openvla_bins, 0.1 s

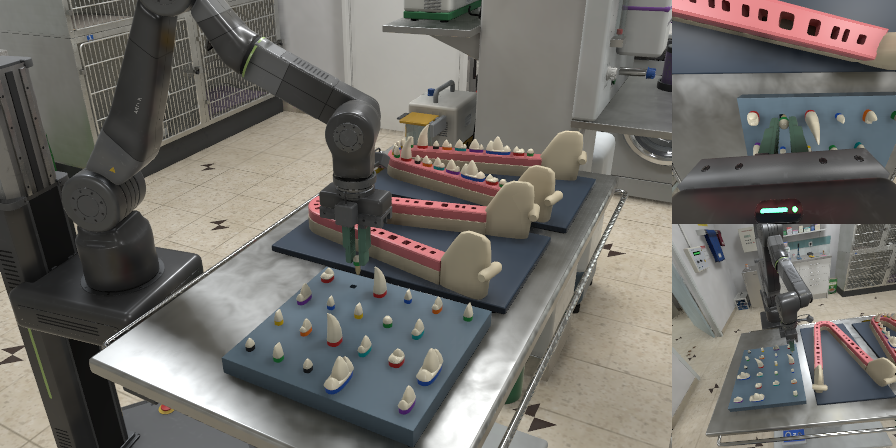R 36 54 1102, 4 89 45, 89 17 -42, 14. Base. Camera 1494, -5 -89 -45

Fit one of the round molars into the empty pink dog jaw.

140 117 136 127 108 118 0 128 128 128
